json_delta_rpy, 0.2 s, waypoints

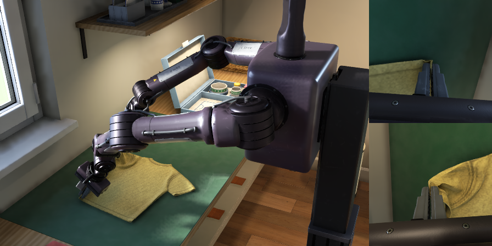R 720 -122 82, 52 -3 -85, -84 -19 -51, 2. L 699 123 28, 56 -3 -83, 83 -5 56, 2. Base. Camera -205 1085 954, 41 -79 -46, -89 -45 -2

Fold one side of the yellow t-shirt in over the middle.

{"right": {"position": {"x": -12.4, "y": 1.8, "z": 6.7}, "rotation": {"roll": 0.1, "pitch": -1.5, "yaw": -0.5}, "grip": 0.00}, "left": {"position": {"x": -4.2, "y": 1.6, "z": 3.3}, "rotation": {"roll": -0.3, "pitch": -0.6, "yaw": -0.5}, "grip": 0.00}, "base": {"forward": 0.0, "left": -0.1, "turn_left": 0.0}}
